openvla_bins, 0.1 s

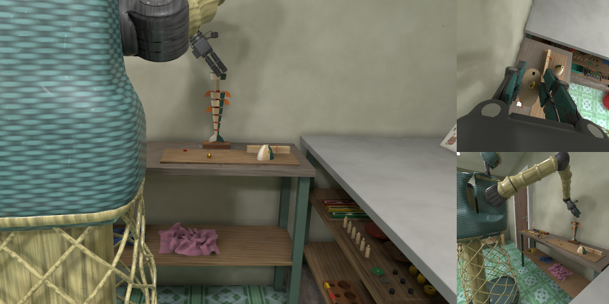R -35 -347 1651, 60 76 25, 5 28 -96, 36. Base. Camera 463, 3 -96 -28

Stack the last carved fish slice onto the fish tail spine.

127 138 131 128 128 128 1 128 128 128
